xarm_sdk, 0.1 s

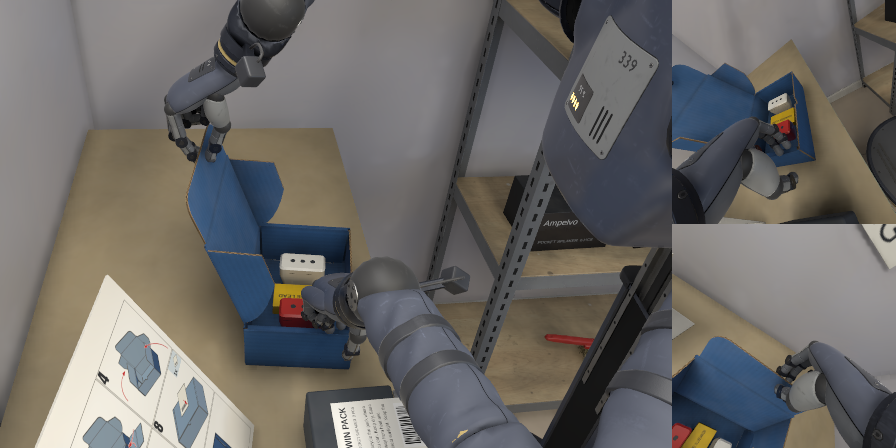R 565 -115 265, -9 -7 -99, 100 -4 -9, 0, tips 15 40 123, 25 52 125, 6 53 125, -10 40 63, -21 39 57. L 373 46 88, 1 -1 -100, -30 95 -2, 34, tips 15 -22 124, 24 -72 125, 6 -69 124, -10 -40 66, -21 -39 59. Base. Camera 458 593 723, -9 -78 -63, -100 5 8
right.set_servo_cartesian([564.8, -115.3, 264.6, -175.1, 4.0, 88.2])
right.set_gripper_position(0)
right.move_thumb(15.3, 40.5, 123.1)
right.move_index(24.8, 52.3, 124.6)
right.move_middle(6.1, 52.8, 124.7)
right.move_ring(-9.8, 40.3, 63.2)
right.move_little(-20.9, 39.1, 56.8)
left.set_servo_cartesian([373.1, 46.5, 88.3, -179.0, 0.5, -162.4])
left.set_gripper_position(300)
left.move_thumb(14.7, -21.9, 124.1)
left.move_index(24.2, -72.3, 125.3)
left.move_middle(6.1, -69.2, 124.0)
left.move_ring(-9.8, -39.9, 65.9)
left.move_little(-21.5, -38.5, 59.4)
base.move(0.0, 0.0, 0.0)

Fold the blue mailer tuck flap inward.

right.set_servo_cartesian([555.3, -114.8, 262.4, -187.9, 3.8, 87.4])
right.move_thumb(19.0, 68.3, 109.2)
right.move_index(20.1, 38.5, 118.0)
right.move_middle(4.7, 39.1, 116.8)
right.move_ring(-9.8, 40.4, 60.8)
right.move_little(-20.7, 39.7, 54.7)
left.set_servo_cartesian([373.2, 48.5, 80.2, -180.1, 0.1, -162.3])
left.set_gripper_position(357)
left.move_thumb(14.5, -21.5, 124.0)
left.move_middle(6.1, -82.2, 129.0)
left.move_ring(-9.9, -39.8, 65.9)
left.move_little(-20.9, -38.6, 58.9)
base.move(0.1, 0.0, 0.0)
